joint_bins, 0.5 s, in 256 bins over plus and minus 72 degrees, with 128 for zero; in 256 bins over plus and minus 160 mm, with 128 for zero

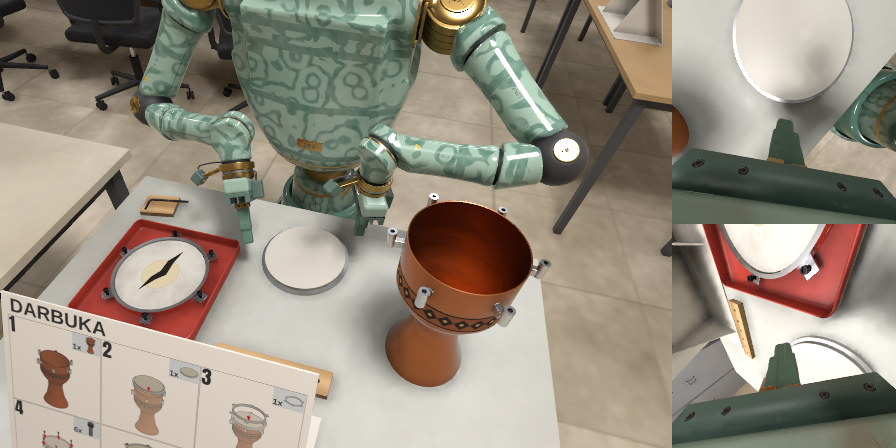R joints 21 32 -58 130 28 -89 -16, 382 -62 85, 57 31 -76, -73 -23 -64, 0. L joints 64 49 -95 137 80 -97 52, 288 152 81, 3 -10 -99, -93 -37 1, 0. Torso joints 297. Base. Camera 896 220 732, -68 -13 -72, -25 97 5

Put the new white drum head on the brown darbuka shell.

125 127 123 116 115 144 126 0 121 125 126 117 117 135 121 0 128 128 128 128
